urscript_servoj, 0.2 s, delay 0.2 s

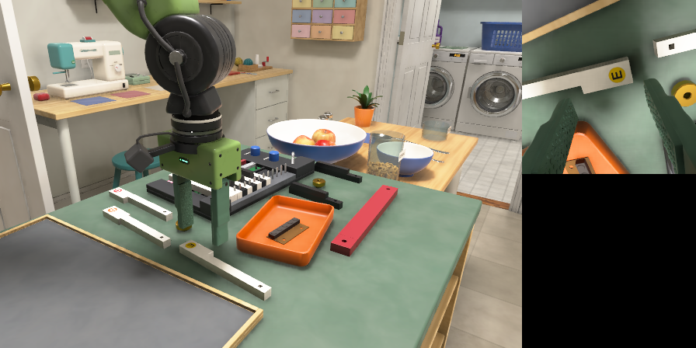R joints 6 34 109 0 37 119, 796 -77 874, 0 1 -100, -81 58 0, 60. Torso joints 531. Camera 910 -560 1158, -6 93 -37, 100 7 1
servoj([0.1061, 0.5979, 1.8984, 0.0086, 0.6467, 2.0799])
rq_move(107)
set_torso([0.531])

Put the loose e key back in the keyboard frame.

servoj([0.1053, 0.5990, 1.8976, 0.0069, 0.6461, 2.0820])
rq_move(115)
